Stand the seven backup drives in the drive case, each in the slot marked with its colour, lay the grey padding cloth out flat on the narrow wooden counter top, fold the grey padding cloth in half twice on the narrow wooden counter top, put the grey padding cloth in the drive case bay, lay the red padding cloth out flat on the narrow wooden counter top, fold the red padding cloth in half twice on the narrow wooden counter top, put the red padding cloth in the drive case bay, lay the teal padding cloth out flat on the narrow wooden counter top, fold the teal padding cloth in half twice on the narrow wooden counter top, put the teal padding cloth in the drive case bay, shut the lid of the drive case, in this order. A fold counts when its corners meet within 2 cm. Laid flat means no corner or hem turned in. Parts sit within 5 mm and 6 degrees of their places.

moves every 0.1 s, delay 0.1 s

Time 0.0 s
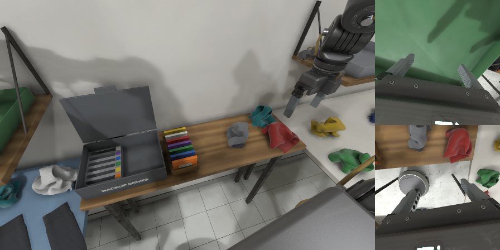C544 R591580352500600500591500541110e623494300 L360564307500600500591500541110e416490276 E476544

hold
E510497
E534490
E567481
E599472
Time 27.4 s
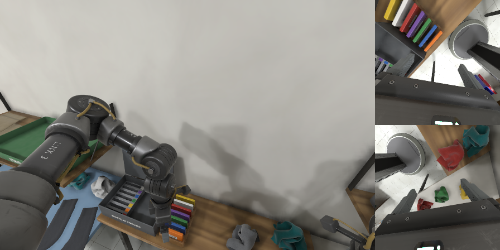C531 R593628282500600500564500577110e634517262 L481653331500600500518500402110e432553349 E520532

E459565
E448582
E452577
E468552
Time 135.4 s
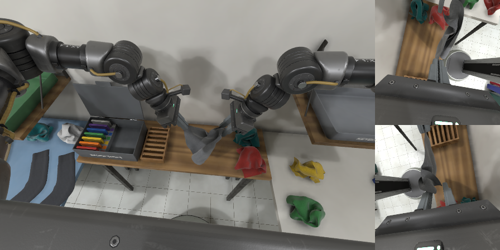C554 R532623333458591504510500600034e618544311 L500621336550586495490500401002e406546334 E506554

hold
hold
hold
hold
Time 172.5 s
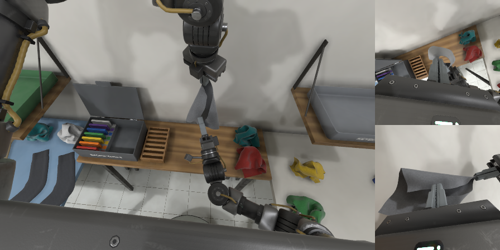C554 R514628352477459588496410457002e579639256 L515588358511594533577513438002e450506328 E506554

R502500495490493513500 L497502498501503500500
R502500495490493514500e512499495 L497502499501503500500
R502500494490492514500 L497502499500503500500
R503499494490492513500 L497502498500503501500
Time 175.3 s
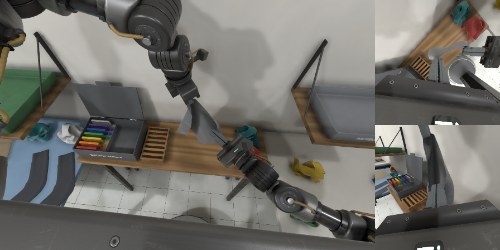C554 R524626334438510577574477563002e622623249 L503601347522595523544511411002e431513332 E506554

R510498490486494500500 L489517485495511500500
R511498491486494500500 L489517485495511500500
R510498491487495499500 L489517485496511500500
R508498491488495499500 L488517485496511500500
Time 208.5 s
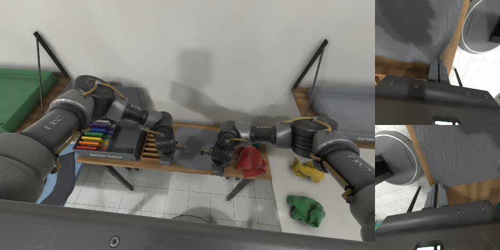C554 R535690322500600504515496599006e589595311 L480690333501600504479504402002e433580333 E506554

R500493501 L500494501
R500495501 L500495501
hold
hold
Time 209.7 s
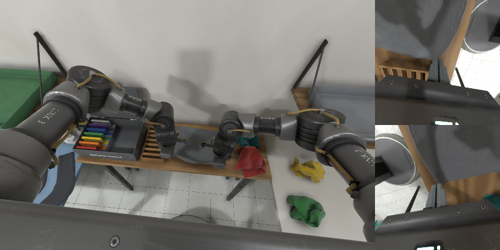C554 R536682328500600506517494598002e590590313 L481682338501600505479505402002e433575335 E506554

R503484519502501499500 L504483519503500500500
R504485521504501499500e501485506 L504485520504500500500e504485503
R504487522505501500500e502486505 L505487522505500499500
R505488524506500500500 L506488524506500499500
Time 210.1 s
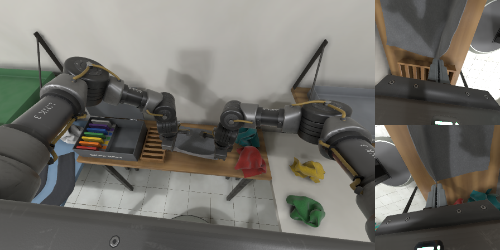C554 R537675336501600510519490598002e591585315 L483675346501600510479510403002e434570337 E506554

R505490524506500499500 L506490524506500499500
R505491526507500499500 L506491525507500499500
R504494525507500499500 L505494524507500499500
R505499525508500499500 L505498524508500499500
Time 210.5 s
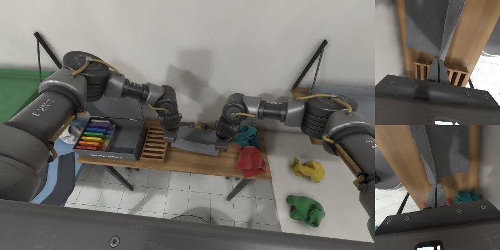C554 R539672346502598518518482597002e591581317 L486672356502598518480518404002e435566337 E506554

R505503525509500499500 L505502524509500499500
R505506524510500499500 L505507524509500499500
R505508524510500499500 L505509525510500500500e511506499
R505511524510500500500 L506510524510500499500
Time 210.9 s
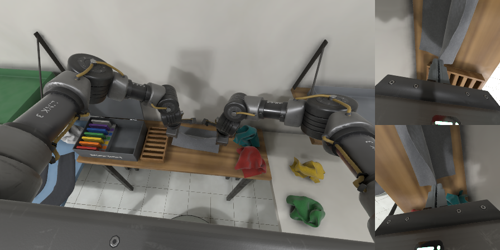C554 R541673356504595530518470594002e592581317 L488673366503596529480530407002e437568337 E506554

R505512524509500500500 L506511523509500499500
R505513522508500499500 L504513522508500499500
R503514521507500499500e495506498 L505515520508500499500
R502517519507500500500e493507498 L505517519507500499500e507520494
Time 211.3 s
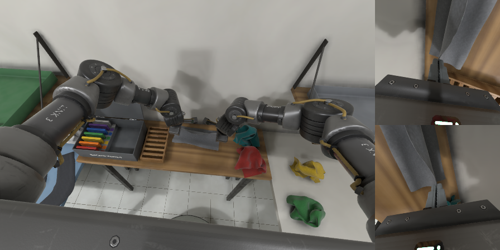C554 R543678366504591541518459590002e591584316 L490678376504591541480541411002e441572336 E506555

R503518518506500500500 L504518517506500499500e505524492
R504517515505500499500 L503517515505500499500e506522493
R503513513505500500500 L503513513504500499500e507516494
R501510509 L502509509503500500500
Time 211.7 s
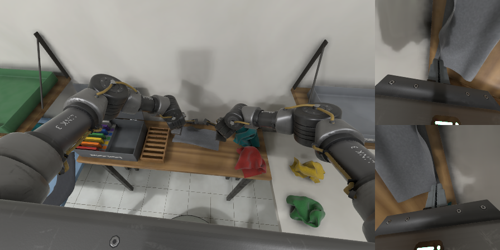C554 R544685373505588547517452586002e588587315 L491685382505588547481548414002e444580333 E506554

R501506506502500500500 L501506506502500500500
R500503503 L501503503
hold
hold
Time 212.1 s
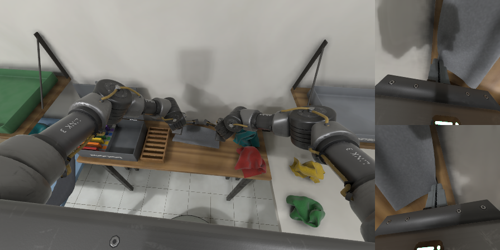C554 R545688375505587550518450585002e586590314 L492687385505587549481549415002e446584332 E506554

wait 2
R501500500 L500501500
R501501501
R501503502 L500502501
R501503503 L500503502
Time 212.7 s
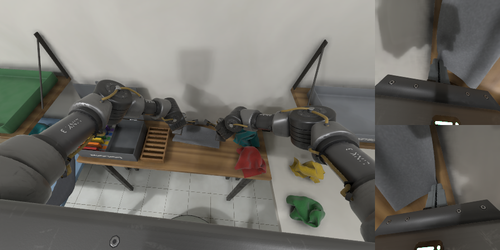C554 R545688375505587550518450585002e586590314 L492688385505587549481549415002e446584332 E506554

R501503503 L500504502
R501503503 L500503501
R500503502 L500502501
R500502501 L500501501
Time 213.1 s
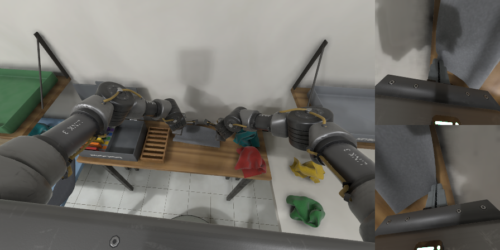C554 R545689377505587550518450585002e585591314 L492689386505587549481549415002e447585331 E506554

R500501501
hold
hold
hold
R500500500500500500510 L500500500500500500510
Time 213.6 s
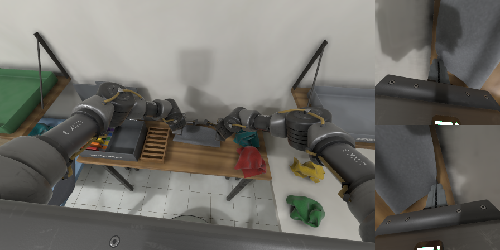C554 R545690377505587550518450585002e584591314 L492689386505587549481549415002e447585331 E506554

R500500500500500500507 L500500501500500500507
hold
L500499500
hold
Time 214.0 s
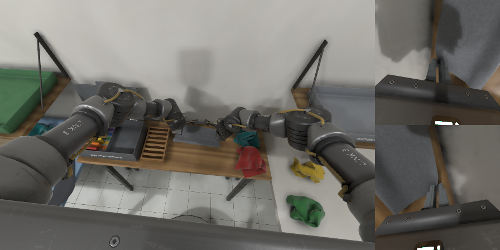C554 R545690377505587550518450585007e584591314 L492689386505587549481549415008e447586331 E506554

hold
R500499500500500500508 L500500500500500500507
L500499500
R501498500 L500499499500500500508
L500498500
R500498500
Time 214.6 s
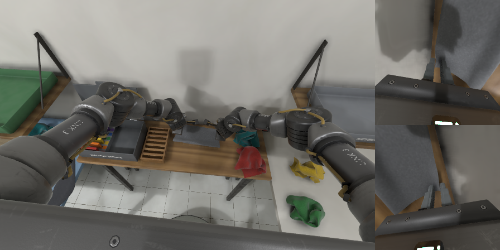C554 R545690377505587550518450585015e585591314 L492689386505587549481549415016e447585331 E506554

L500499500
R500499500 L499499500
R501498500 L499498500
R502495500 L498496501
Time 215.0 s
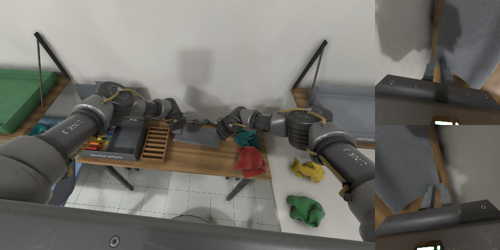C554 R545689377505587550518450585015e585590314 L492689386505587549481549415016e447585331 E506554

R503492500 L497493501
R504490500 L496490501
R505489500 L496489500500499499500
R505488499499503502503 L494488500499497498500
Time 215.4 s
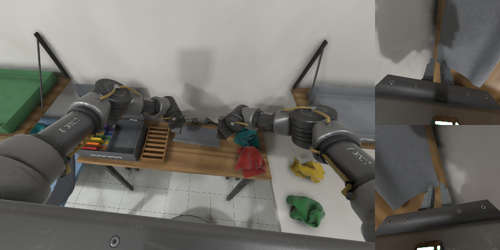C554 R547686377505587550518450585015e587589314 L491686386505587549481549415016e445583332 E506554

R505489497498506504500 L493489499498495497500
R504490495497509505504 L493490496497493496500
R505491493496512506500 L492491493496491495500
R503491491495514508500 L492491493496489494500
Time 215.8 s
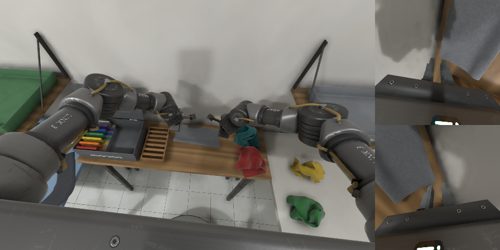C554 R549682376505588547526453584019e591587314 L488682386505588548488548413016e440580334 E506554

R504492491495515508500 L491492493496488493500
R504492491495514508503 L492492492495489493500e485494502
R504492491495514508500 L492491492495489494500
R504491491495514508500 L492491493495489494500
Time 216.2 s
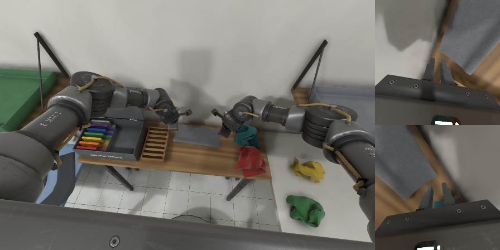C554 R550678373503591540548463580022e595587313 L485678383507590543507543410016e433578334 E506554

R504491491495515508500 L492492492495489493500
R503491491495514508503e509496498 L491492492495489493500
R503491491495514508500 L491491493495488493500
R503491492495514508500 L492491493496489494500
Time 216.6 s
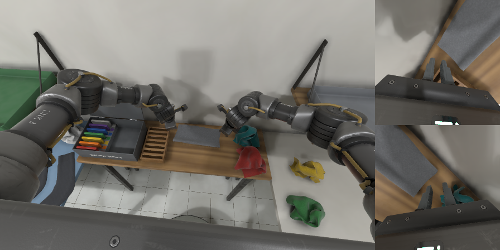C554 R552674368500594533569476569025e600586312 L481674379509592538527534410016e425576334 E506554

R503492492495514508500 L493492493496490494500
R503493493496512507500 L494493494496491495500
R502495495497508505500 L495495496497493496500
R501497497498505503500 L498497497498496498500
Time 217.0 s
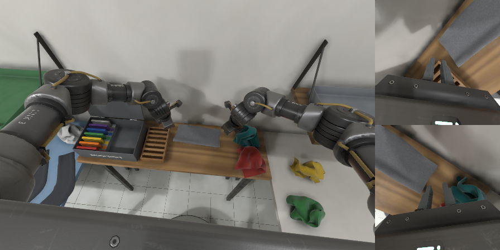C554 R553671365495596528582488556025e603586310 L478671377511593534542527413016e419575333 E506554

hold
R500500499
L500500500
hold
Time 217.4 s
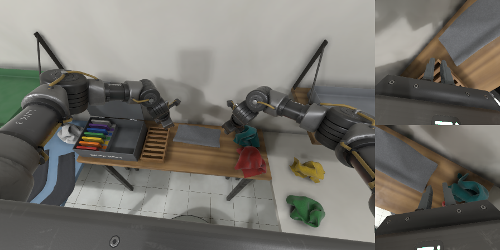C554 R553670365494596527584490554025e603586310 L478670376511594533544525414016e419575333 E506554

hold
hold
L499500500
hold
L499500499
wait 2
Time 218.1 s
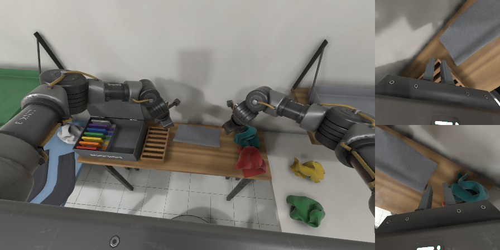C554 R553670365494596526584490554025e603586310 L477670376511594533544525414016e419575333 E506554

hold
R499501500499502500500 L498499499500501499500
R498502500499505501503 L496498498499503498500
R496504501498509502500 L492496497498505497500
R494506501497512502500 L489494496497507495500
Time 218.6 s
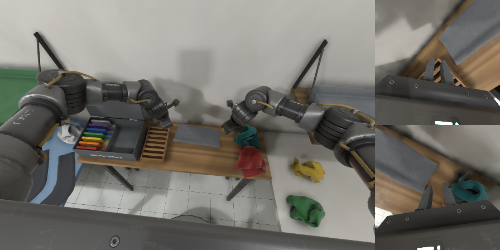C554 R553671365495596526585491551028e602586310 L476670376513594532543524413016e417575333 E506554

R493507501496514503500 L487493494496508494500
R494507501496516503500 L485492494495509494500
R494507502496516503500 L486492494496509495500
R494508502496516503503 L486492494496509495500
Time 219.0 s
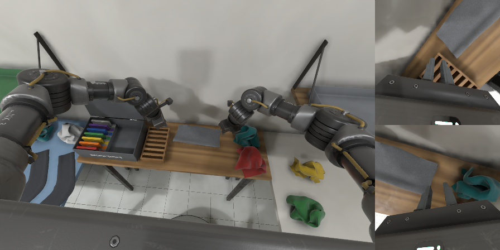C554 R551674365495597522594497534028e598589311 L472667374523594526535517408016e407573331 E506554

R493508501496516503500 L487492493496509494500
R493507501496516503500 L486492493495509494500
R493507501496516503500 L486492493495509494500e484492495
R493507502495516503500 L485492494496509494510e484490495
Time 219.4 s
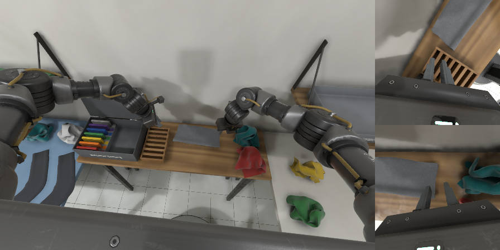C554 R548677366496598517599502512031e591591312 L466664371533593517523509403016e398570328 E506554

R494508501496515503500 L486492494496509494500e485492494
R494509502497513503500 L486491495496509494526
R495512501498509502500 L485491496497510493500
R495514502498506501500 L486490498498511491510
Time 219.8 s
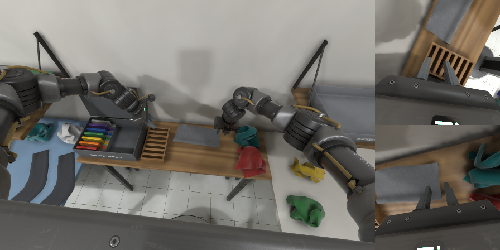C554 R545680367495599512599507491031e585593313 L460661369542591507511502401040e393567326 E506554

R496515501 L486490500499511490500
R497515501500501500500 L487490501500511490500
R498512501 L490492501500509493500
R499508501 L494494501500506495500
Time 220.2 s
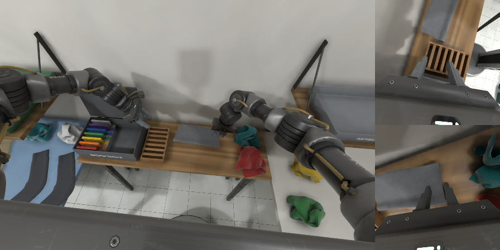C554 R544686367494599511599507485031e580595313 L455657368554584498496500400050e388566323 E506554

R500504500
L499499500500501499500
hold
hold
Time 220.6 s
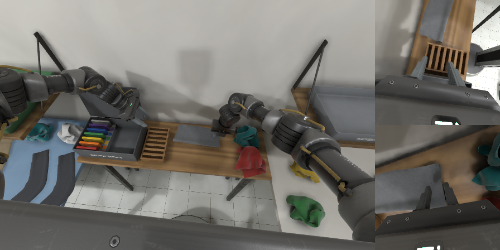C554 R543688368494599511599507485031e578596312 L453655369557582495490500400050e387565323 E506554

hold
R499501500499501500500
R499503500498501500500
R499505501497501501500
R499506501496502501500
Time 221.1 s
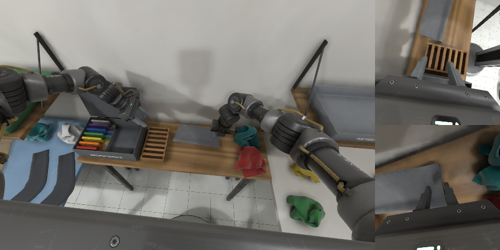C554 R543689368494599510598507484031e576596313 L453655369557582495490500400050e387565323 E506554

R499507501496502500500
R499507500496502500500
R499505500497502500500
R499503500498501500500
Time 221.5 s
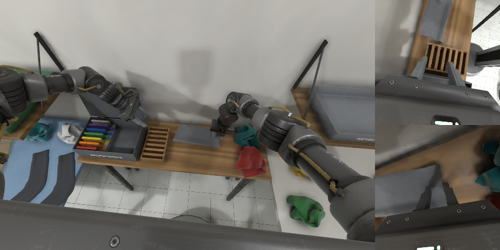C554 R543692368493600504598507481031e562593315 L453655369557582495490500400050e387565323 E506554

hold
hold
hold
R500501500500500500496
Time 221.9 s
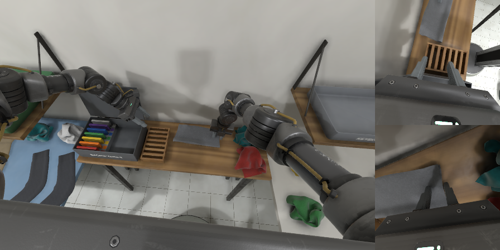C554 R543692368494600503598507480032e557592315 L453655369557582495490500400050e388565323 E506554

hold
hold
R500501499500500501497
hold
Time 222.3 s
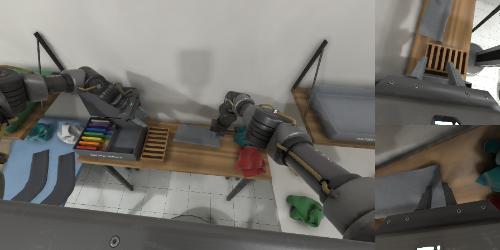C554 R543692368494600503598506480028e557592315 L453655369557582495490500400050e387565323 E506554

hold
hold
R500501500500500500497
hold
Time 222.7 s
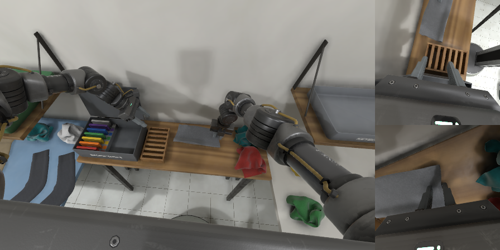C554 R543692368493600502598507480025e558592315 L453655369557582495490500400050e387565323 E506554

hold
hold
R500501500500501500495
hold
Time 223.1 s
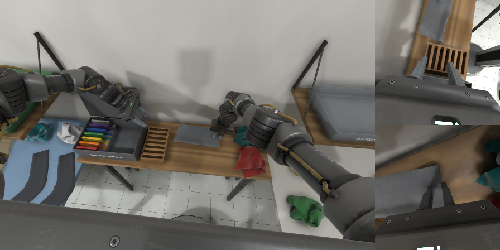C554 R543692368493600503598507480018e557592315 L453655369557582495490500400050e387565323 E506554

R500501499500500500500
hold
R501501499500500500494
Re498500501
